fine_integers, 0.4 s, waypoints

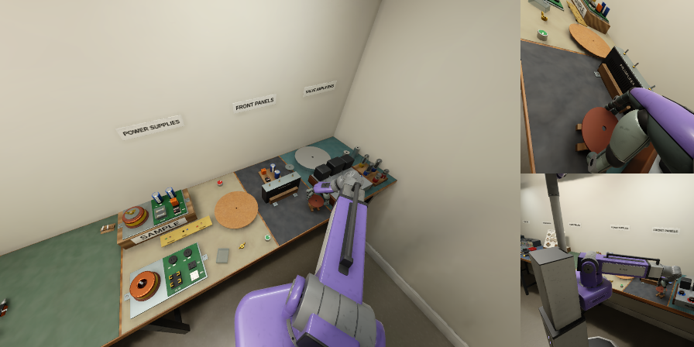R 522 -235 69, 0 1 -100, 58 81 1, 76, tips 16 1 122, 24 92 122, 6 93 123, -8 29 70, -16 31 61. Base. Camera 35 156 836, 69 -12 -72, -17 -99 0
52246,-23477,6928,-9606,-29901,-88,7619,1559,148,12196,2376,9239,12216,643,9295,12275,-809,2875,6983,-1644,3061,6074,0,0,0

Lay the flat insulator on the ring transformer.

52653,-17792,15584,-8545,-30231,-63,6137,1604,925,12190,2371,8588,12307,585,8961,12277,-801,2874,6482,-1651,3062,5925,8,-7,0
